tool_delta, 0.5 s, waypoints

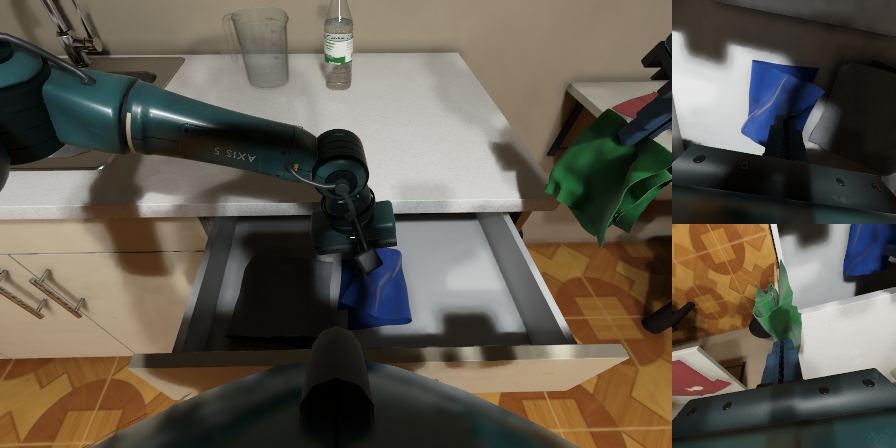R 336 194 312, 0 94 33, -100 0 -1, 3. L 43 426 292, 19 98 1, -98 19 0, 4. Base. Head 0 48. Camera 1267, 0 74 67, 100 0 0

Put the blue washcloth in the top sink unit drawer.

R500500500500500500501 L501507514501500500500 E500500
